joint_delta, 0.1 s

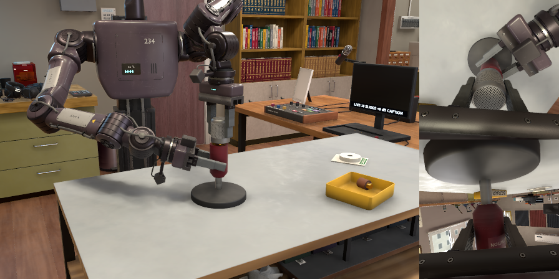R joints 48 18 -56 70 -33 11 40, 625 117 895, 32 91 -26, -94 33 0, 46. L joints 118 4 -136 57 -67 47 -103, 626 114 980, 0 -1 -100, -90 -43 1, 47. Torso joints 673. Base. Camera 1501 -214 1212, -91 31 -26, 32 95 0

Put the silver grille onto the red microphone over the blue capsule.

R502500499498498500500492 L499503498509510492217495 B500500500
